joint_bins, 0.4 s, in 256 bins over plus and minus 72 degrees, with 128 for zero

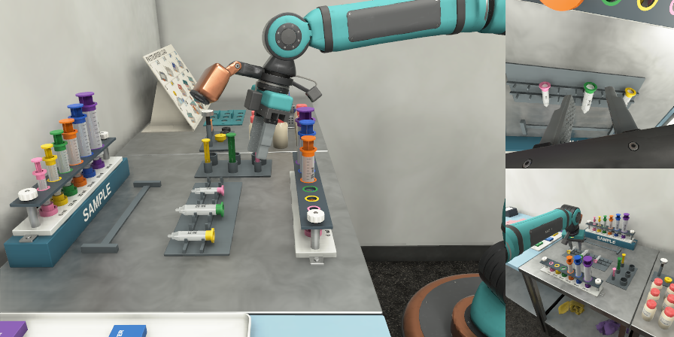R joints 16 -4 100 5 68 -17, 665 -150 147, 29 0 -96, 0 100 0, 39. Camera 941 641 430, -29 -88 -36, -94 33 -4

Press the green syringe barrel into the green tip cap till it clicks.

122 133 134 111 101 169 91
